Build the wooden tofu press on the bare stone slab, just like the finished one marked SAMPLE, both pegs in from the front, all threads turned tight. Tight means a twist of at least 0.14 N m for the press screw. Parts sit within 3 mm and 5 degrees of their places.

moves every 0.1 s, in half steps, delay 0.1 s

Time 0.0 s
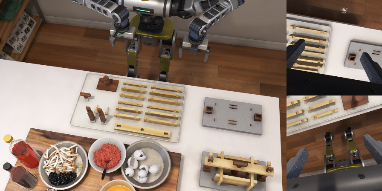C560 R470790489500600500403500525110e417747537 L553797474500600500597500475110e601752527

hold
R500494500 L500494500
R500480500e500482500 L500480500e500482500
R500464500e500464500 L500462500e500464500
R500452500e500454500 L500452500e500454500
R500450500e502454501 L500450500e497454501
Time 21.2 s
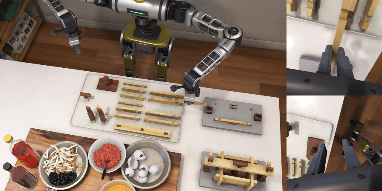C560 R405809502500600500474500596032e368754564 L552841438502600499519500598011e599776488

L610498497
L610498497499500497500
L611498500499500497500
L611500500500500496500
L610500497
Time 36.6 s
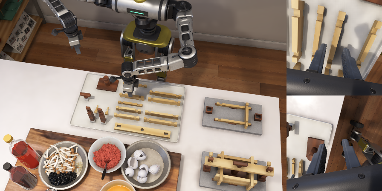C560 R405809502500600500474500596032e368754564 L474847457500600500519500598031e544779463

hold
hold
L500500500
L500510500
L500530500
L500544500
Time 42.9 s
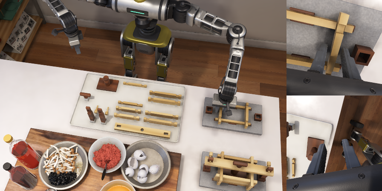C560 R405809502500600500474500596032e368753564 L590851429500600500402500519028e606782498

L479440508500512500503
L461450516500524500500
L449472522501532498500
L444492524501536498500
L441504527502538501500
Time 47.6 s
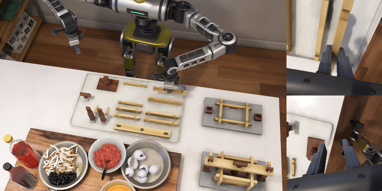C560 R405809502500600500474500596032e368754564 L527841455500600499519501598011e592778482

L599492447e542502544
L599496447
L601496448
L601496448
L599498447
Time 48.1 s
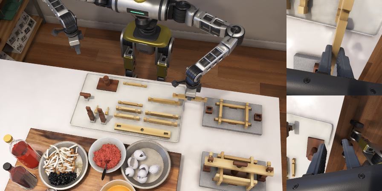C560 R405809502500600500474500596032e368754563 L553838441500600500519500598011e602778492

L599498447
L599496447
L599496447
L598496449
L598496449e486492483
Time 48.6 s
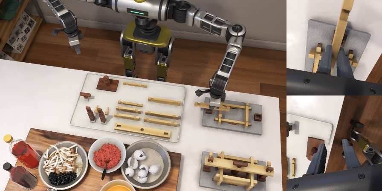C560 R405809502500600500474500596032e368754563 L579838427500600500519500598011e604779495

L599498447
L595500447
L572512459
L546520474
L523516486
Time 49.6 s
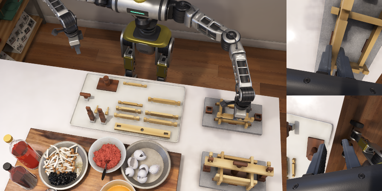C560 R405809502500600500474500596032e368754563 L604840414500600500519500598011e597779486

L497528501
L500524500
L500522500
L500520500
hold
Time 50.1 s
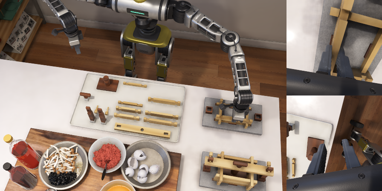C560 R405809502500600500474500596032e368754563 L604847414500600500519500598011e596782486

hold
L500502500500500500517
hold
hold
hold
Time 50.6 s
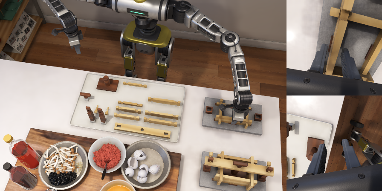C560 R405809502500600500474500596032e368754563 L604848414500600500519500598028e596782485

L500496500
L498472499
L493446501
L468440513500500500503
L439452526
L416476533
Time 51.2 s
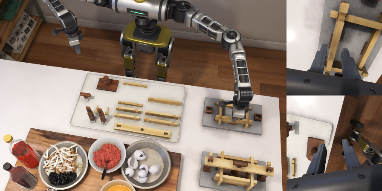C560 R405809502500600500474500596032e368754563 L601839415500600499519501598031e598779488

L404498537
L398508539
L397508541e504496506
L399508542e497492497
L397510541
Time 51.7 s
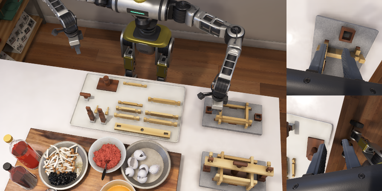C560 R405809502500600500474500596032e368754563 L577837425501600499519501598031e602778493

L398510539
L398508539
L398508539
L399508542
L399508542
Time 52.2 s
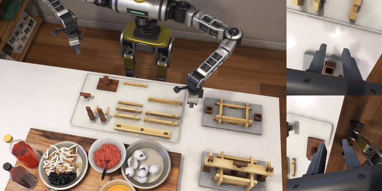C560 R405809502500600500474500596032e368754563 L550839436501600499519500598031e598777488

L398510539e457490459
L401514538
L408518537
L432528527
L458532517
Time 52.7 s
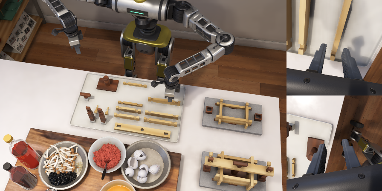C560 R405809502500600500474500596032e368754563 L523843446501600500519500598031e587776478

L482524507
hold
hold
hold
hold
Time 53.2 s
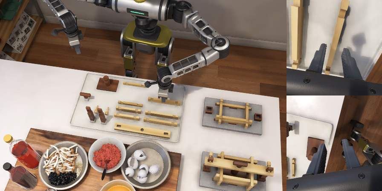C560 R405809502500600500474500596032e368754563 L518847448500600500519500598031e583778475

L500520500
L500540500
L502546501
L502538501
L500524500
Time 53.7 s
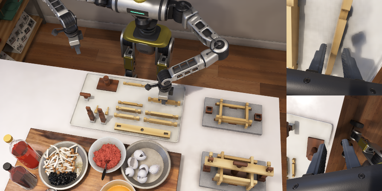C560 R405809502500600500474500596032e368754563 L518855448500600500519500598031e582781474

hold
hold
L500500500502500501469
hold
L500500500500500500500
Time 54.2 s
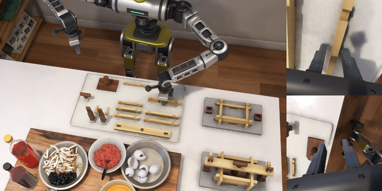C560 R405809502500600500474500596032e368754563 L518857448500600500519500598031e582782474

hold
hold
hold
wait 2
L500470500
L504438500
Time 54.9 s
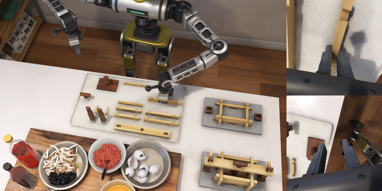C560 R405809502500600500474500596032e368754563 L518857448500600500519500598011e582782474

L519414497
L541412496e535466526
L573436492e552476542
L597468487e565492556
L610488487
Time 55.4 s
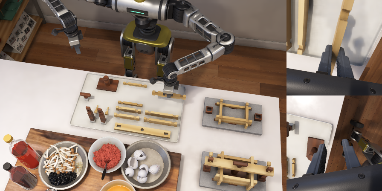C560 R405809502500600500474500596032e368754563 L526838447500600500519500598011e590775480

L613492486
L613494486
L613496486
L611496485
L611494485
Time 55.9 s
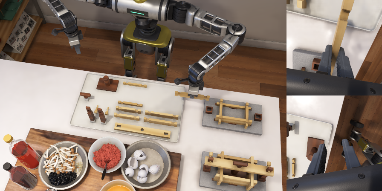C560 R405809502500600500474500596032e368754564 L556836443500600500519500598011e605778496

L613494486
L612494487
L612494487
L611496485
L611502485
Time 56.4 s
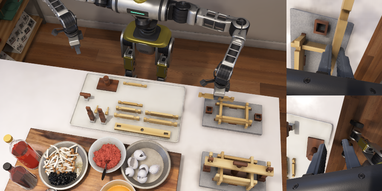C560 R405809502500600500474500596032e368754564 L586834440499600500519500598011e611781507

L603510488
L573526492
L539536495
L514528497
L503510497
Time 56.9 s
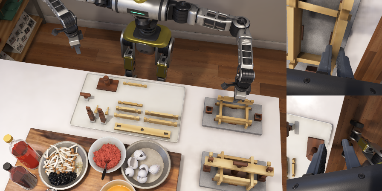C560 R406809502500600500474500596032e368754564 L608839437500600501519500598011e612782509

hold
hold
L498512499
L498526499
L500528500
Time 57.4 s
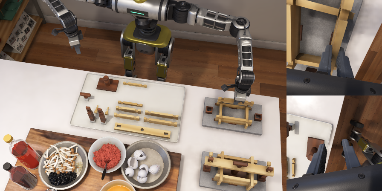C560 R405809502500600500474500596032e368754564 L608842437500600500519500598011e612782509

L500524500
L499522502
L500518500
L500512500
hold
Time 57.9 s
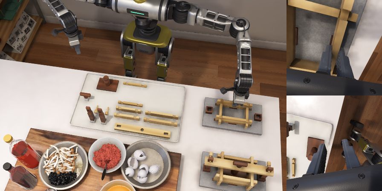C560 R405809502500600500474500596032e368754564 L608848437500600500519500598011e611782508

hold
L500502500500500500517
hold
hold
hold
L500484500
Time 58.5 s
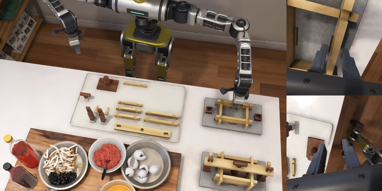C560 R405809502500600500474500596032e368754564 L608848437500600500519500598028e611782508

L500458500
L480440500500500500503
L450442500
L420462498
L400486498e491490481
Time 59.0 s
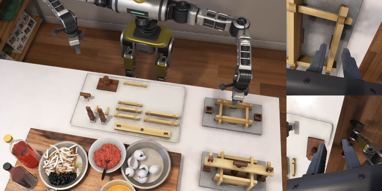C560 R406809502500600500474500596032e368754564 L604838437500600500519500598031e612782509

L393502500e488490473
Re500500500 L392506499e484488467
L391506501
L392502499
L391506501
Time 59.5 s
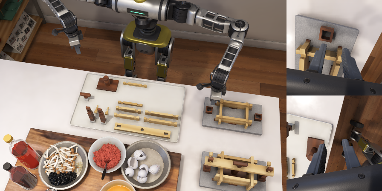C560 R405809502500600500474500596032e368754563 L576837437500600500519500598031e608779501

L392506499
L392506499
L392506499e452488444
L392506499e448488445
L392504499e439492443
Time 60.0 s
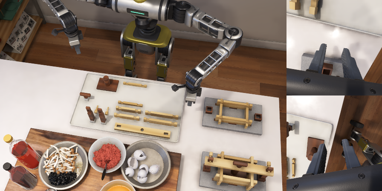C560 R406809502500600500474500596032e368754563 L547838437500600500519499598031e598777487

L393504500e434494445
L393506500e429496448
L392506499e425494452
L392506499
L392506499
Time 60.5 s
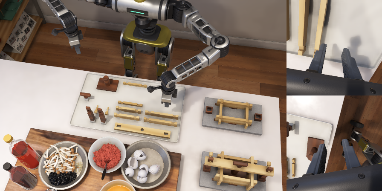C560 R406809502500600500474500596032e368754563 L518840436500600500519500598031e579775473

L391504501
L391504501
L392504499
L393508500
L395514501
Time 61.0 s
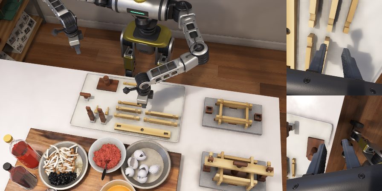C560 R405809502500600500474500596032e368754563 L489841436501600501519499598031e555776464

L411522499
L440530498
L470528498
L491516501
hold
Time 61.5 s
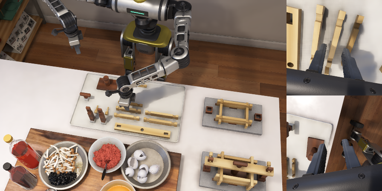C560 R405809502500600500474500596032e368754563 L470847436500600501519499598031e535780463

hold
hold
L501518498
L500538500
L500548500
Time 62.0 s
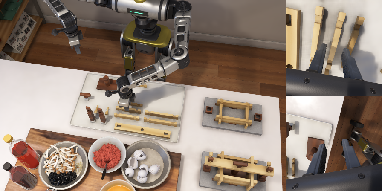C560 R405809502500600500474500596032e368754563 L470849436500600500519500598031e535781463

L500540500
L500522500
L500508500
hold
L500500500500500500469
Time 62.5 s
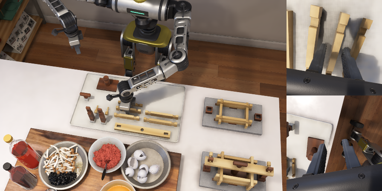C560 R405809502500600500474500596032e368754563 L470857436500600500519500598031e534786464

hold
hold
hold
hold
hold
L500470500
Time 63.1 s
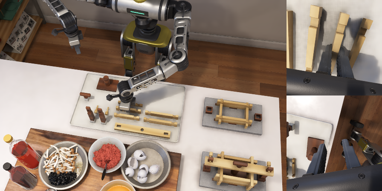C560 R405809502500600500474500596032e368754563 L470857436500600500519500598011e534786464

L503438499
L518414499500494500500e527448498
L542414499500488500500
L573438492500478500500
L598470490500472500500
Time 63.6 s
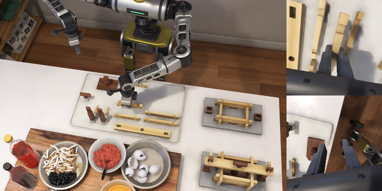C560 R405809502500600500474500596032e368754563 L474841436500600500515500599011e540776463

L611490491503468499500
L613494490503466499500
L613496490500466500500
L613496490500468500500
L611496489501468498500
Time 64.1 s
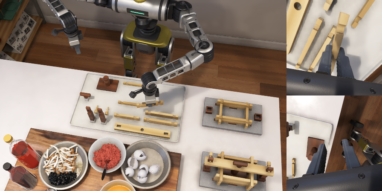C560 R405809502500600500474500596032e368754564 L502837433499600500486500599011e566774467

L611496489501466498500e574496536
L611496491500466500500e575496543
L612496492500468500500e572504546
L613496490501468498500e562508544
L611498489501466498500e555502545
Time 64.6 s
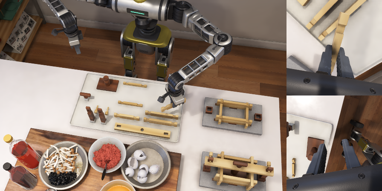C560 R405809502500600500474500596032e368754564 L532835431499600500457500590011e587774478

L611496489500466500500
L611496489500468500500
L613496490501468498500
L613498490501466498500
L611496489500466500500
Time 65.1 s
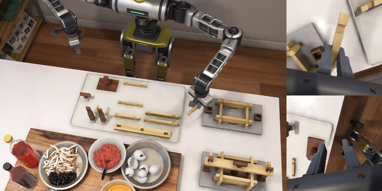C560 R406809502500600500474500596032e368754564 L562835428500600500432500573011e599776489

L611496489500468500500
L613496490499468497500
L613498490499466497500
L611496489500466500500
L611496489500468500500
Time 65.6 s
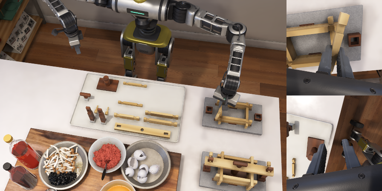C560 R405809502500600500474500596032e368754564 L592834425500600500413500549011e605778496

L611498489499468497500
L604502491499468497500e486490481
L582510492500476500500e483496479
L555516493498484499500e485500478
L528516497e492504488
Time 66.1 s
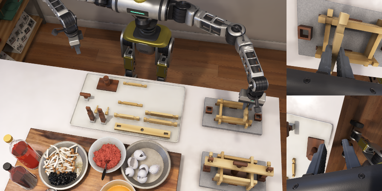C560 R406809502500600500474500596032e368754563 L619834423499600500403499522011e603777493

hold
hold
L498500499
L498502499
L498514499
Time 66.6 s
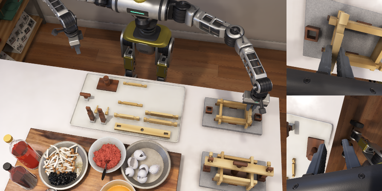C560 R405809502500600500474500596032e368754563 L623836423500600500402500519011e601778492

L500526500
L501528498
L501524498
L500520500
L500518500501500498500
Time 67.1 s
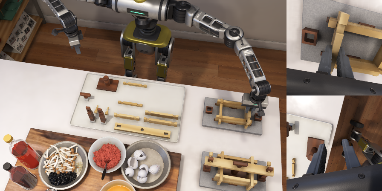C560 R405809502500600500474500596032e368754563 L623842422500600500402500519011e601780491

L500512500
hold
hold
L500502500500500500517
hold
